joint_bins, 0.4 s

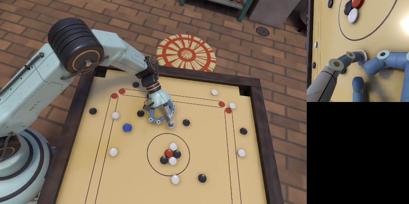R joints -26 36 96 -72 68 -38, 544 47 17, 34 -75 -57, -23 52 -82, 10, tips 0 -1 147, 17 9 109, -16 10 108. Torso joints 61. Base. Camera 348 -272 800, 16 47 -87, 98 -18 8

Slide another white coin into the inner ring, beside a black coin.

146 108 173 114 114 153 19 128 128 128 128 128 128 128 128 128 128 128 128 128
